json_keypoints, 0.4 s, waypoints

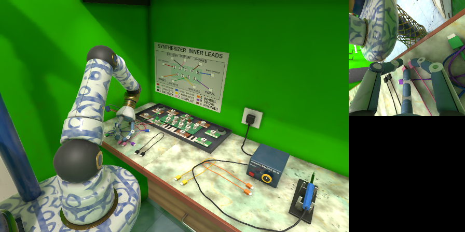R 302 259 911, -62 -41 -68, 56 37 -74, 21, tips 0 -18 147, 16 9 147, -16 9 146. Base. Camera -34 -445 1427, 61 63 -47, 73 -68 3
{"arm": {"points": [375.9, 307.4, 991.7, 290.6, 251.1, 925.6, 313.4, 266.3, 895.7], "thumb": [0.0, -18.1, 146.7], "index": [16.0, 9.4, 146.6], "middle": [-15.9, 8.8, 146.4]}, "base": [0.0, 0.0, 0.000]}

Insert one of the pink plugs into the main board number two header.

{"arm": {"points": [373.5, 310.5, 981.0, 285.9, 255.5, 916.8, 308.3, 269.7, 886.7], "thumb": [0.0, -18.7, 146.7], "index": [16.1, 9.4, 146.1], "middle": [-15.8, 8.9, 146.2]}}
